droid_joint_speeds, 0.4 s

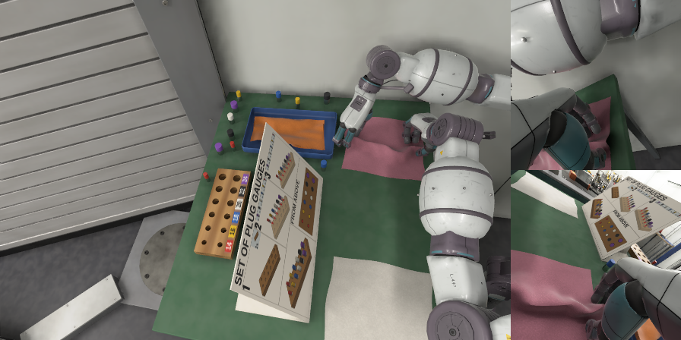R joints 24 28 -3 96 59 -83 -55, 625 -299 20, 5 -2 -100, 46 89 1, 32, tips 22 34 152, 30 85 154, 6 88 154. L joints 51 8 -80 103 25 -66 24, 429 -305 19, 6 1 -100, -44 90 -1, 29, tips 22 -37 151, 30 -84 153, 6 -88 154. Torso joints 554. Base. Camera 596 404 945, 27 -47 -84, -94 -30 -14

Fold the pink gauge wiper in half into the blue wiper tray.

[0.00, 0.00, 0.00, 0.01, 0.01, 0.00, 0.00, 0.61, 0.000, 0.000, 0.000, 0.000, 0.005, 0.001, 0.000, 0.000, 0.000, 0.00, 0.00, 0.00, 0.00, 0.01, -0.01, 0.00, 0.53, -0.001, 0.016, 0.002, 0.000, -0.010, 0.002, 0.000, 0.000, 0.000, 0.000, 0.000, 0.000, -0.002]
